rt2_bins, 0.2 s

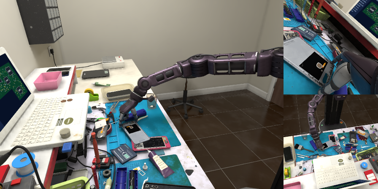R 644 -348 782, 2 6 -100, 96 27 4, 50, tips 12 -4 105, 13 80 106, 6 37 57, -9 34 50, -18 34 45. Camera 718 367 1281, -18 -88 -44, -98 21 -3

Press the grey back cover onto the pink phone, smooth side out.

0 129 129 135 121 126 128 143 128 128 128 128 128 128 128 128 128 128 128 128 128 128 128
